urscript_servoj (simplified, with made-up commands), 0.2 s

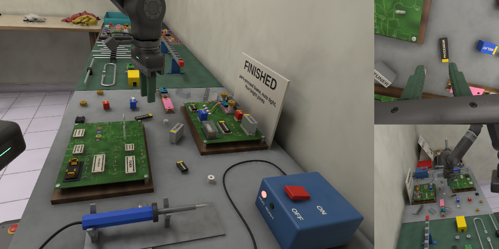R joints -43 40 93 0 47 5, 450 272 86, 1 0 -100, -62 79 0, 36. Torso joints 428. Base. Camera 613 -329 361, -7 86 -51, 99 12 7
servoj([-0.7466, 0.6948, 1.6187, -0.0047, 0.8216, 0.0858])
rq_move(172)
set_torso([0.428])
set_base([0.000, 0.000, 0.0000])

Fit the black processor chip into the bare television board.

servoj([-0.7744, 0.7431, 1.6332, -0.0034, 0.7688, 0.1021])
set_base([0.000, 0.000, -0.0001])
